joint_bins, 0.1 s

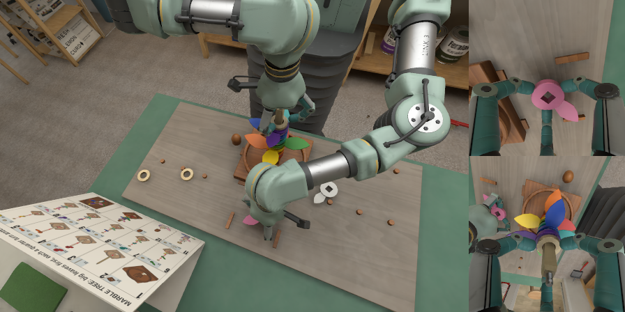R joints 102 11 -89 105 -111 107 74, 411 28 237, -2 3 -100, -97 25 2, 42, tips 0 -27 132, 26 15 132, -26 15 132. L joints 75 13 -85 66 -136 103 41, 586 63 35, 0 0 -100, 94 34 0, 44, tips 0 32 136, 25 -14 132, -25 -14 132. Torso joints 408. Base. Camera 734 94 684, -40 -25 -88, -37 92 -10

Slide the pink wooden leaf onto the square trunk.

136 129 130 124 134 133 121 77 128 127 128 128 128 128 128 128 128 138 127 123 125 138 129 90 52 128 128 128 128 128 128 128 128 128 128 128 128 128
